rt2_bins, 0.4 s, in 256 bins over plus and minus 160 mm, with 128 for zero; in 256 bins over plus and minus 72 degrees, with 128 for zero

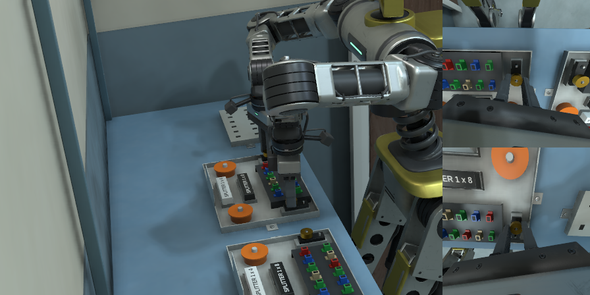R 287 -175 42, 0 0 -100, 27 -96 0, 23. L 288 65 43, 0 -1 -100, 22 98 -1, 23. Base. Camera 579 1427 897, -10 -88 -46, -98 16 -10

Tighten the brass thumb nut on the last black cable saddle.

0 128 128 128 128 128 128 254 129 126 128 128 128 158 255 128 128 128
